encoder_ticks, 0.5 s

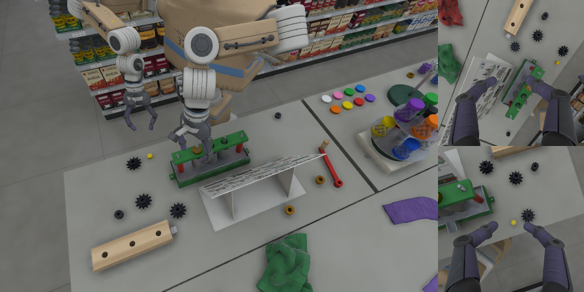R joints 110 7 -106 101 -60 -5 -121, 436 -25 227, 34 24 -91, 58 -81 0, 45, tips 0 -31 146, 0 31 147. L joints 135 20 -126 79 -73 36 -130, 484 261 367, 17 -2 -99, -7 -100 0, 51, tips 0 34 146, 0 -34 147. Torso joints 594. Base. Camera 746 497 944, -47 -27 -84, -54 84 3
3296,2131,838,3197,1364,1990,671,45,0,-31,146,0,31,147,3579,2278,612,2942,1214,2459,564,51,0,34,146,0,-34,147,594,0,0,2048

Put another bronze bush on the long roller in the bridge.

3296,2131,838,3196,1364,1991,669,46,0,-31,146,0,30,147,3691,2333,447,2901,1188,2555,467,51,0,34,146,0,-34,146,594,0,0,2048
